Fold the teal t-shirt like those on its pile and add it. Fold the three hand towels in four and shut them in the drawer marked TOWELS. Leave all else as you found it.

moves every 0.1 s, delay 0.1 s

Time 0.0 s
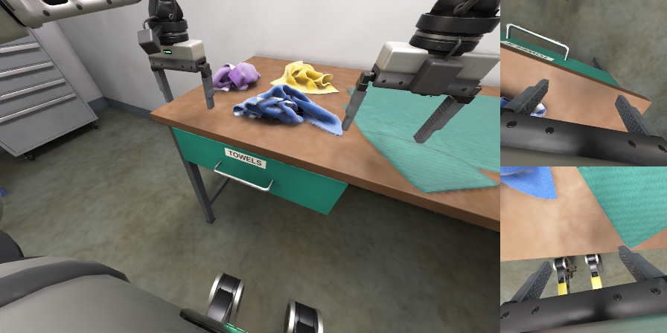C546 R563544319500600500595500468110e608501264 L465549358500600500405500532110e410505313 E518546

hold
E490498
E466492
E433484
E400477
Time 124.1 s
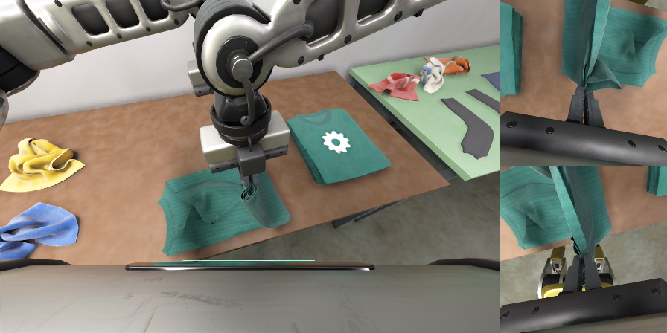C558 R503572291507599492597495526006e568498308 L491572334508599493404506474004e421524311 E500558

hold
hold
hold
L501500501 B500500501
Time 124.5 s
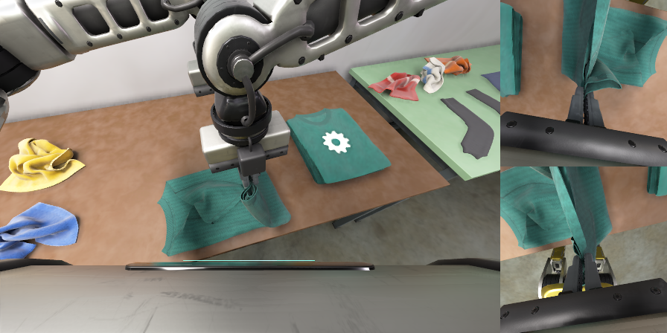C558 R503572291507599492597495526006e568498308 L491572334507599493404505474004e420524311 E500558

R501499501 L502500501500501500500 B499500503
R501500502500501500500 L502500502 B499500505
R501500502 L503499502 B498500507
R502500502500501500500 L504500503500501500500 B498500510
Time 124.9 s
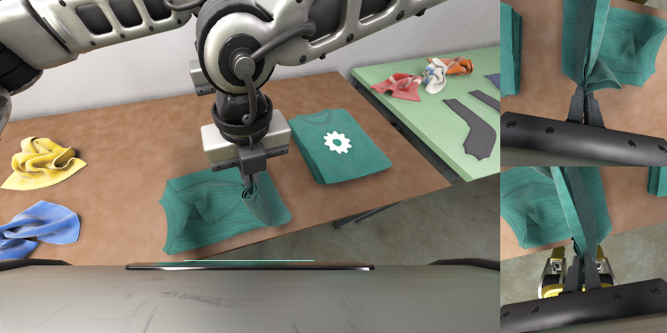C558 R503572292507599492597495525006e568498308 L492572335507599493403505475004e421524311 E500558

R503500503500501500500 L505500504 B497500513
R504500504500502500500 L506500504500502500500 B496500515
R505500504500503500500 L508500505500502500500 B496500517
R506500504500503500500 L510500505500503500500 B495500519
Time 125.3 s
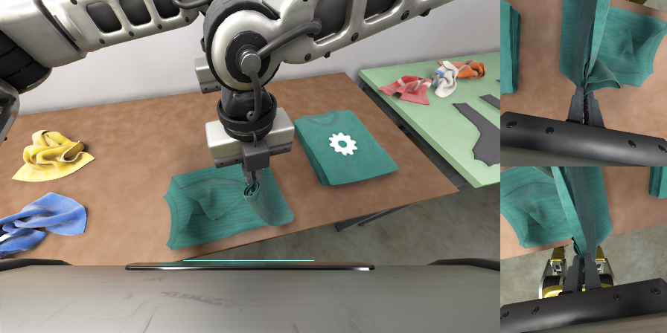C558 R505572293506599492597495523006e570498307 L494572336507599493403505477004e424524313 E500558

R507500505500503499500 L512500506500503500500 B495500520
R508500505500503499500 L513500506501503500500 B495500521
R509499504500504500500 L514499506501504499500 B495500522
R510500505500504500500 L515500506500504499500 B494500523
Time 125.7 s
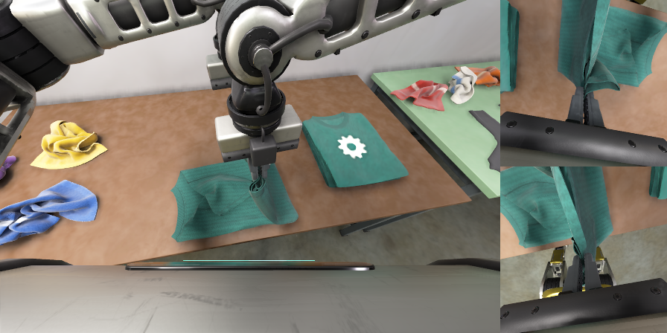C558 R508572295507599492598495518006e574498307 L499572339506600493402505482004e430524314 E500558

R510500505500504500500e511497496 L516500506500504500500 B494500524
R510500504500504500500 L517500506500504500500 B494500524
R510499504500504500500 L518500506500504500500 B495500524
R511500504500504500500 L518500505500504500500 B495499523
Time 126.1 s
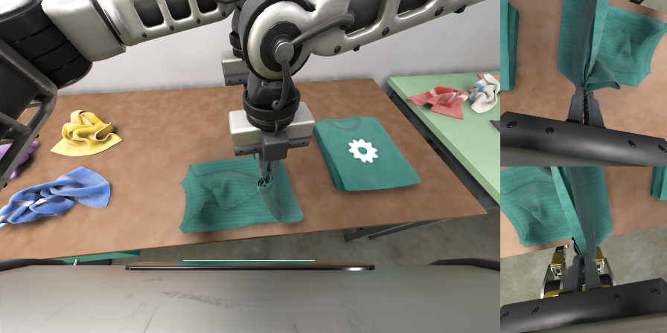C558 R512572297506599491599495512006e578497305 L506572341506599492401505488004e438524316 E500558

R511500504500505500500 L518500504501505500500 B494499522
R511500503500505500500 L518500504501505500500 B494500521
R510500503500504500500 L517499503500504500500 B495500521
R509500503500504500500 L515500503500504499500 B496500519
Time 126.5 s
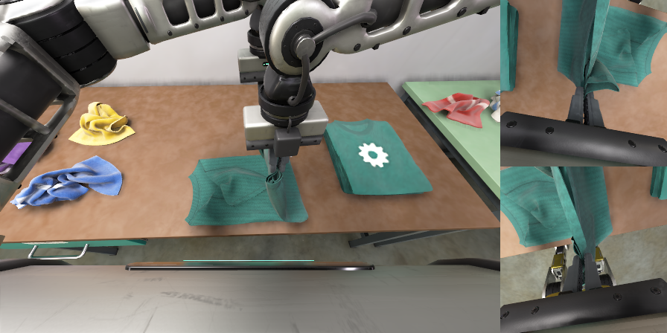C558 R517572298505599491600495505006e584498304 L514572343505600492400505495004e446523316 E500558

R509500503500504500500 L515500503500504499500 B496500517
R509500501500504500500 L515500502500503500500 B496500515
R508500500500503499500 L514499501500503500500 B497500513
R508500501500503499500 L513500501500503500500 B498500511
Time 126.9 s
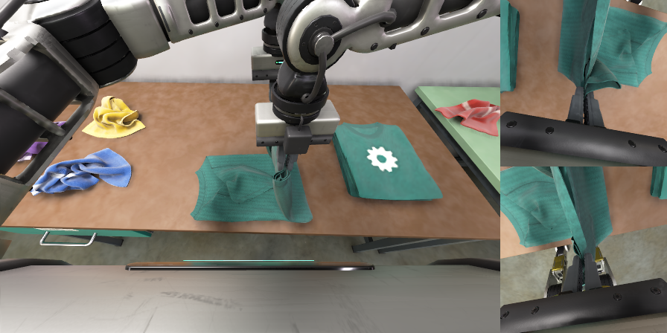C558 R521572299505599491600495499006e588498302 L520572344505599491400505500004e453523316 E500558

R507500501500503500500 L511500501500502500500 B498500508
R506500500 L508500500500502500500 B498500505
R504500499500501500500 L507500499 B499500503
R503500499500501500500 L505500499500501500500
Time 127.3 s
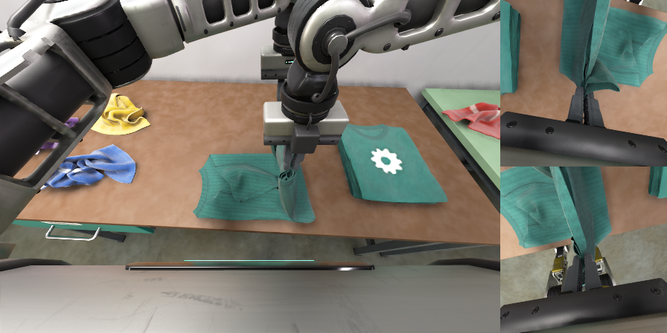C558 R523572299505599491600495496006e590499301 L524572344505599491400505504004e458523315 E500558

R502500500500501500500 L504500500500501500500
R502500499500501500500 L504500499
hold
hold
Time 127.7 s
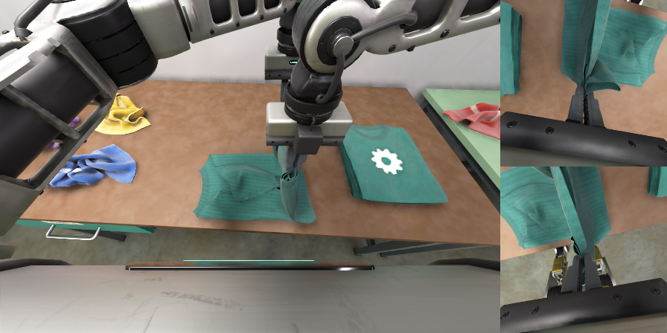C558 R524572299504599491600495495006e591499300 L526572343504600491400505505004e460523314 E500558

L500500501500501499500
hold
L500500500500500500500
hold
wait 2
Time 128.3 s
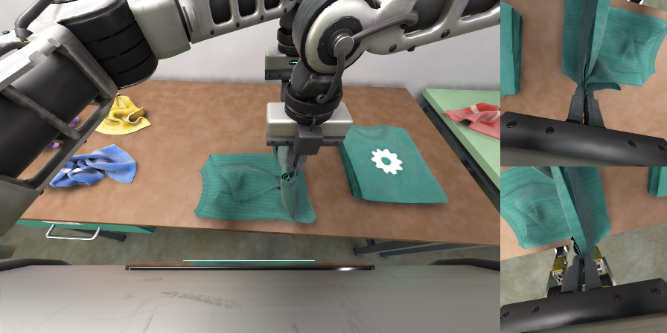C558 R524572299504599491600495495006e592499300 L526572343505600491400505506004e460523314 E500558

hold
R490496500500500499500 L489496500500500499500
R478493501499500498500 L478493501499500498500
R466493502499501498500 L466493502498500497500
R460497502499501497500 L460497502498501497500
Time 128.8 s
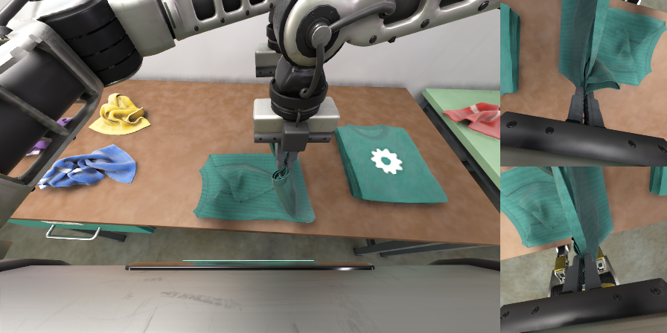C558 R518570299506599490600493494006e587498302 L520570344506599491400507506004e455523315 E500558

R459504502498501497500e452500513 L459505502498501497500
R460513502498500497500e452504511 L460513502498500497500
R463523502498500497500 L463523501498500497500
R465531501498500497500 L465530501498500497500
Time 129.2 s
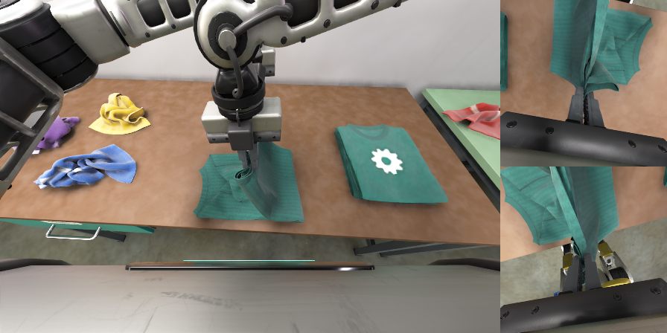C558 R501573300511599487599488494006e567498308 L503573345511599488401512506004e438525315 E500558

R468535501499500497500 L467535501497500497500
R470535502499500497490 L469536502498500497500
R472536501499500498500 L471536502499501497500
R473537501499500498500 L473537501499501497500
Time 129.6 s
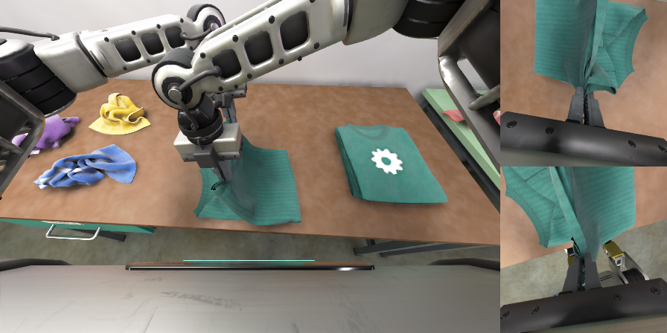C558 R488588301516598485598483494006e549507311 L489588345515598485402516506004e424534312 E500558

R476538501499500498500 L476538501499500497500
R478540501499500498500 L478540501499500498500
R482541501500500498500e476538495 L481541501499500498500
R486541501500500498500e484547494 L485541500500500498500
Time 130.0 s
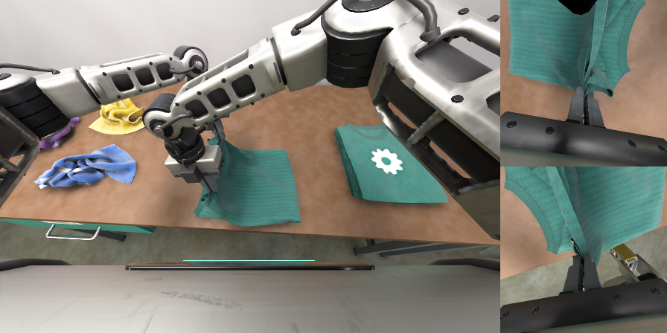C558 R477605301519597483598480494005e535520310 L479605346519597483402520506004e416542307 E500558

R490538501500500498500e489548493 L489538500500500497500
R492534500500500498500e491539491 L492534501
R495527500501501498500e492529491 L494527501500499498500
R497520500e495521493 L497520500
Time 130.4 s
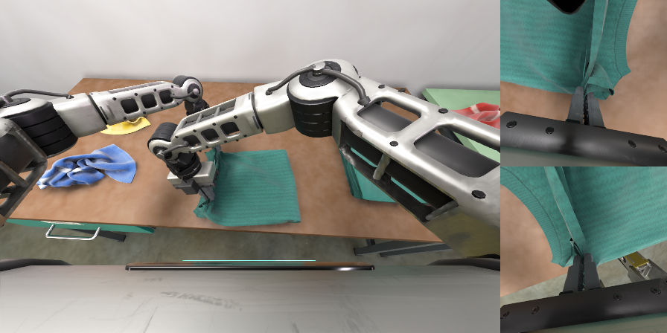C558 R473620302522596483597477494005e529539307 L474620346522596482403523506004e415549304 E500558

R499511500e498513496 L498510500
L500504500
hold
R500500500
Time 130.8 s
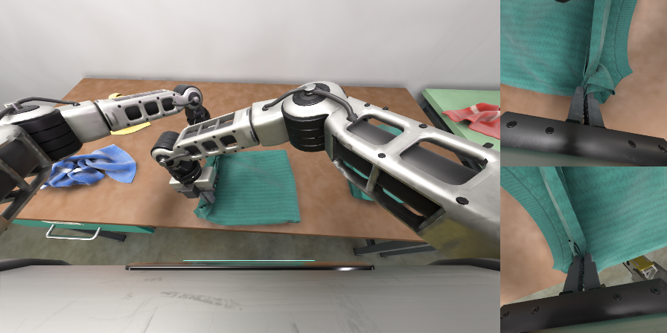C558 R473624302522596483597476494005e527545305 L474624346523596483403524506004e415552304 E500558

hold
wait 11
R499503503499499498500 L500503503500501499500
R498506507499499497500 L499506505500501498500
R497506508500500498500 L499507506500500498500
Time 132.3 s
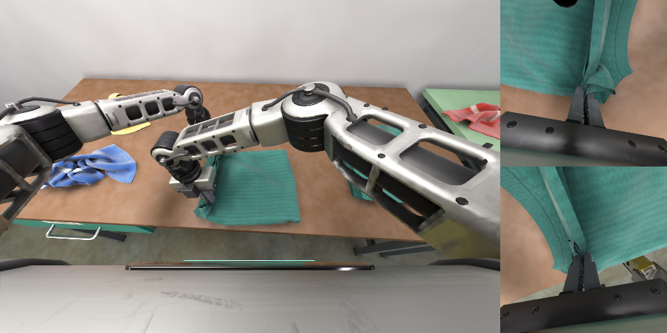C558 R472625302523596483597475494005e526546305 L474625347523596483403524506004e416552304 E500558

R497504507501500500525e498510496 L499506505500500499526
R496503504e500518494 L496504504
R496500502500500500512e501520493 L493500502500500500513
R496490500500500501500e505510498 L493490501501500502500
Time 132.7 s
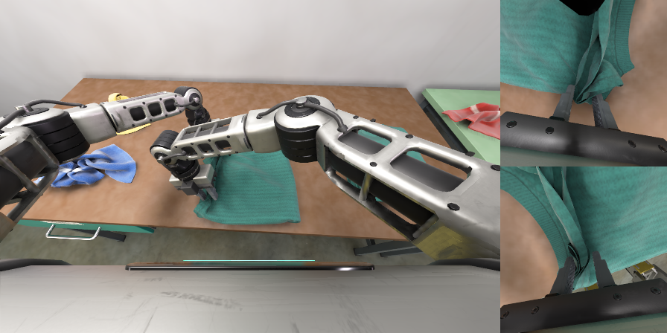C558 R471627305524595483596474495030e525550302 L473627349524595482404526507030e417554304 E500558

R498480500501500503506e511496507 L496479500501500504506
R499473501502500506500 L498471500501499506500
R500470500502500507504 L499468500502499507504
R502473500503500507500 L501472500503500507500
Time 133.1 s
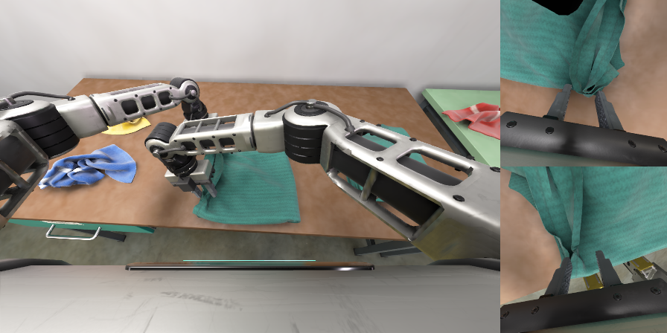C558 R470620305520597484598479494040e529551304 L471620349520597484402521506040e415549304 E500558

R507478500503500506504 L505478499503500506504
R514481499503500506500 L511482499504500506500
R521483499504500506504 L518483499504500506504
R529485498504500506500 L525484499504500506500
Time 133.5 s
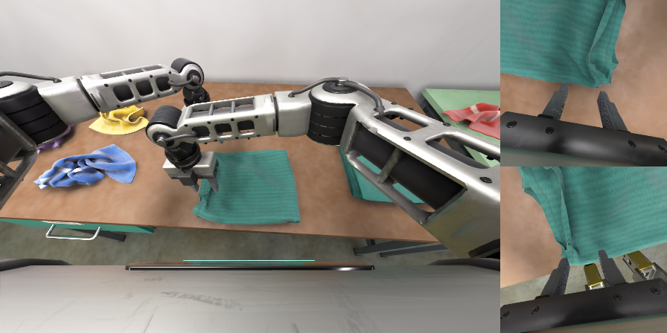C558 R473609305511599489599489494048e539546309 L473609349511599489401511507048e415543306 E500558

R535486497503500506503 L530486498504500506503
R542488498504499506500 L536488497504500506500
R546491497504499506503 L540490496503500506503
R546494496503500505500 L540493497503500506500
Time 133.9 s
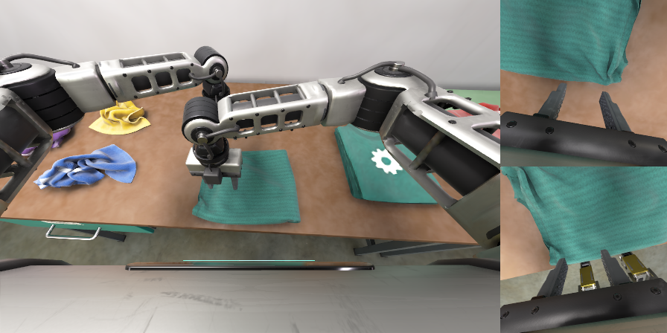C558 R487603304501600495600498494055e559542313 L486603348502600495400502507055e425540311 E500558

R543496496502500504500 L538496498503500505500
R536497497502500503500 L531498498503500504500
R527499498502500502500 L523499498
R514500499 L512500498501500501500
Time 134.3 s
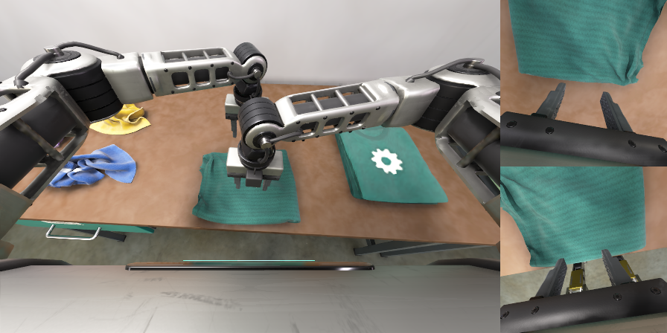C558 R505601302494600500600506494058e580540310 L501601346494600499400494507058e440538314 E500558

L504500499500500500503
R500500500
hold
hold
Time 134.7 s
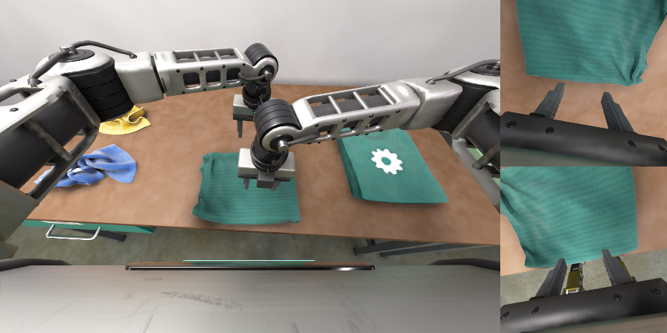C558 R509601302493600501600507494058e585540308 L505601346493600500400493507061e444538315 E500558

hold
hold
B501500496
B504500483
B508500465
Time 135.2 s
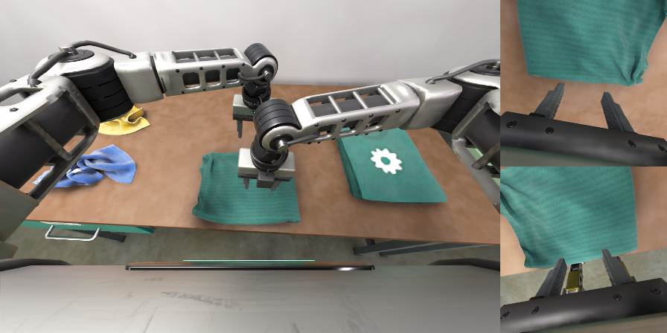C558 R509601302494600501600506494058e584540309 L505601346493600500400493507061e443538314 E500558

L502500501 B511499448
R501500500 B513499439
B513499436
L500500500 B513500440
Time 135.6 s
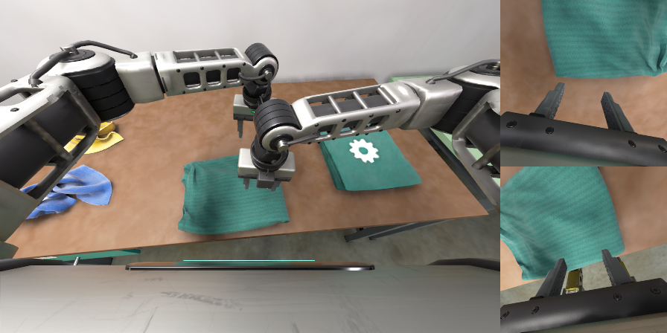C558 R509601302494600501600506494058e582540309 L505601346493600500400493507061e442538312 E500558

R500500500 B511500451
B507500466
B503499484
R499500499 L498500499
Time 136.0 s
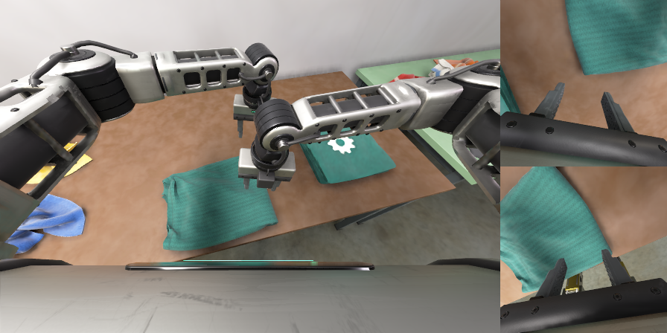C558 R509601302494600500600506494058e584540308 L505601346493600500400493507061e443538314 E500558

hold
hold
hold
hold
R505502498500497501500 L500502498500496501497
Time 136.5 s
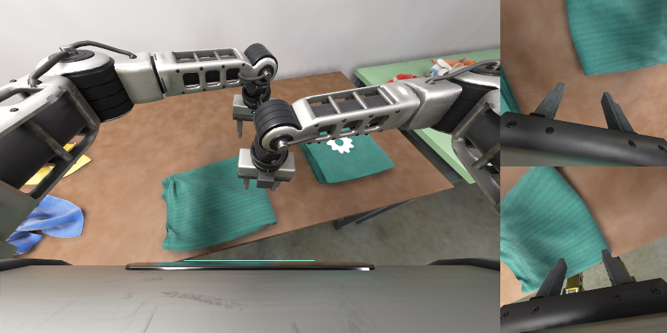C558 R509601302494600501600506494058e584540308 L504601346493600500400493507061e444538315 E500558

R510504495500494502500 L499504495500492502500
R514509492499491504500 L500510493500488504500
R515514491499489505500 L500515492499486504496
R514520492500488505500 L499520492499484504500
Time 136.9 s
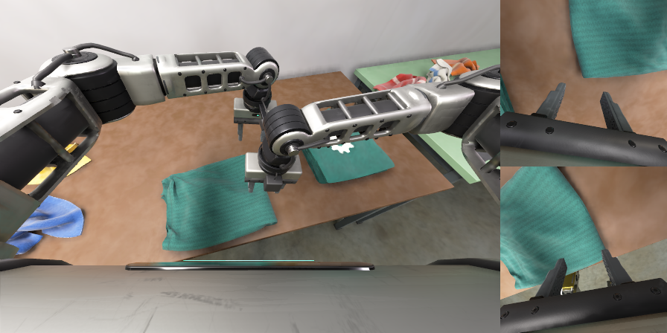C558 R513603300490600500600510502058e590541306 L504603344490600499401490497058e445539314 E500558

R511524493500488504497 L498523492500484505500
R508528494499488504500 L498527493500484505500
R505530495499489504500 L498529495499485504500
R502531496500493503500 L499530496499490503500
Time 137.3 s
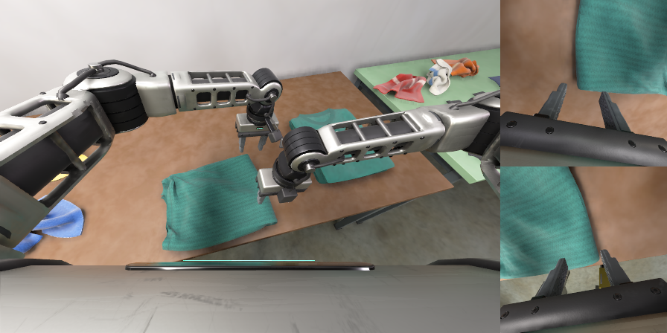C558 R517613297484599496597516519055e597546300 L504613341484599495405483474054e448544313 E500558

R500530497500497502500 L499529497500495501497
R499527498 L499526498501499500497
R499521499 L499521499
R499512500 L500512500500500500500
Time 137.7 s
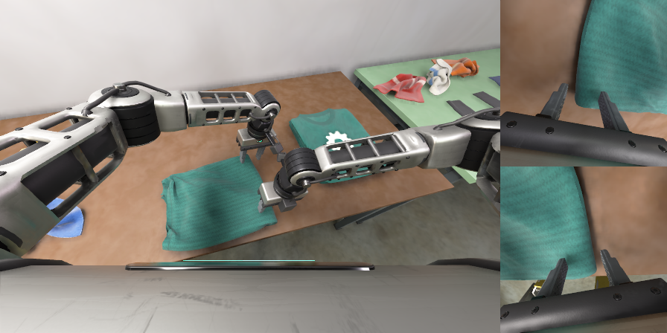C558 R518626295481598495595519526055e598552297 L503625340482598493409481464051e451550312 E500558

R500504500
hold
hold
hold
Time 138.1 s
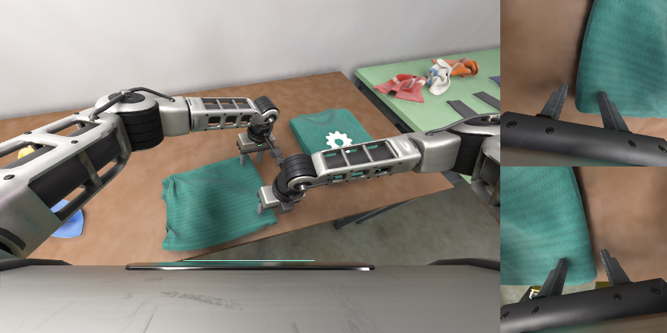C558 R518629295481598495595519526055e597554297 L503628340482598493409481464051e452552311 E500558

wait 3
R500501500 L500502500
R500502500 L500503500
R500502500 L500504499
L500503500
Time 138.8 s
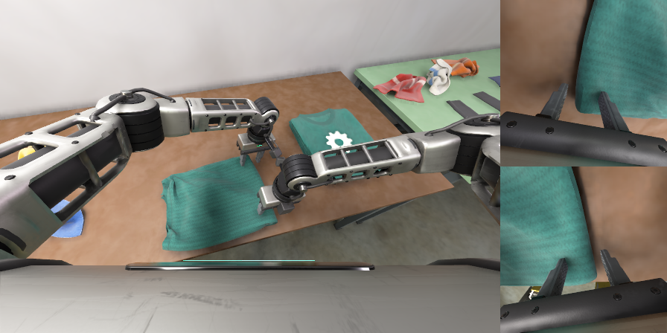C558 R518629295481598495595519525055e597554297 L503629340482598493409481464051e453552311 E500558

R500502500 L500503500
L500503500
R500502500
hold
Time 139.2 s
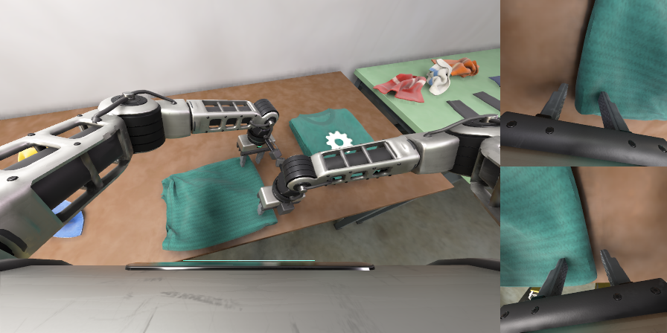C558 R518630295481598495595519525055e597554297 L503630339482598493409481464051e453553311 E500558

R500501500 L500501500
R500501500 L500502500
R500502500
L500501500
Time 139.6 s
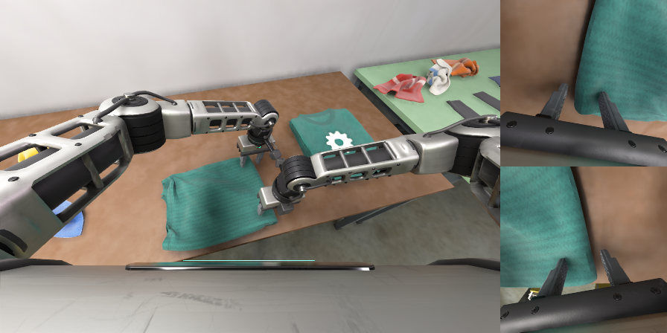C558 R518630295481598495595519525055e597554297 L503631339482598493409481464051e453553310 E500558

R500501500 L500501500
R500501500 L500502500
R500502500 L500502500
L500502500
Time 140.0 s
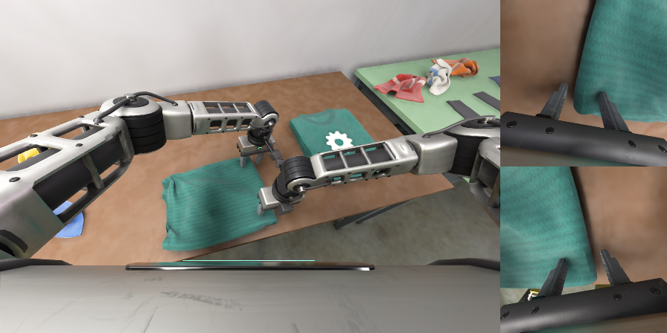C558 R518631295481598495595519525055e597555297 L503631339482598493409481464051e453553310 E500558

R500501500500500500496 L500502500500500500496
R499501500 L499502500
R498502499500500501495 L498502499500500501495
R497503499 L497502499499500502500
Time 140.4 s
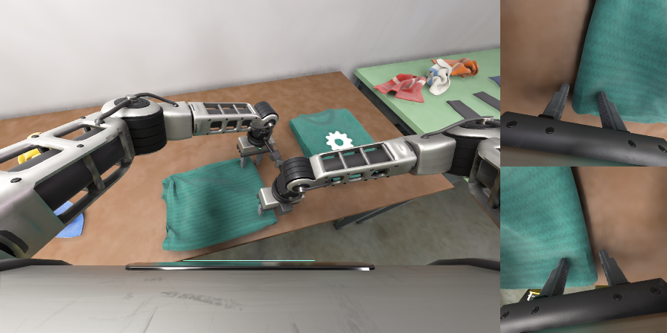C558 R517631295481598495595520526046e597555297 L503632339482598493409481464043e453554310 E500558

R498503499499500501494 L498501499499500502496
R497502499499500502500 L498501499
R497502500499500502495 L498502499499500501495
R497502500 L497502499
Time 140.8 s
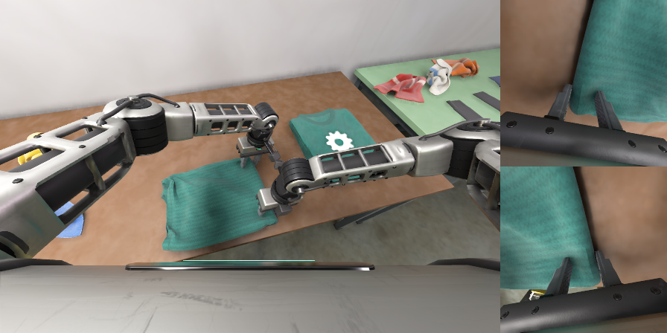C558 R516632295479597494594522525035e597556296 L502633339480598492409478465034e454554310 E500558

R497501499500499501495 L497501499499500502495
R497501499500500502500 L497501499
R498501499500500502494 L498501499500500502495
R497501499500500502500 L497501499
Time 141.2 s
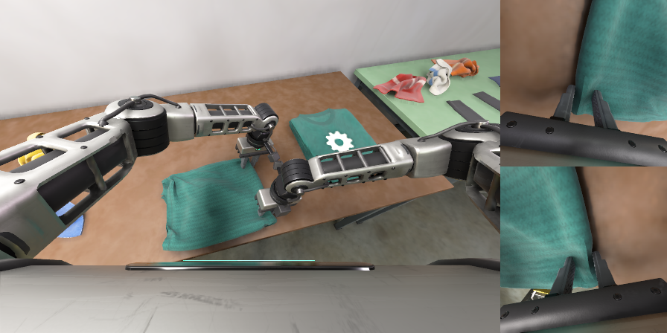C558 R515633295476597494594524525025e596556296 L501633339478597491410476465025e455554310 E500558

R497501499499500502495 L498501499499500501495
R497501499 L497501499499500501500
R497502500499500501490 L497501499499500502490
R495501499499500502490 L496501499499500503490
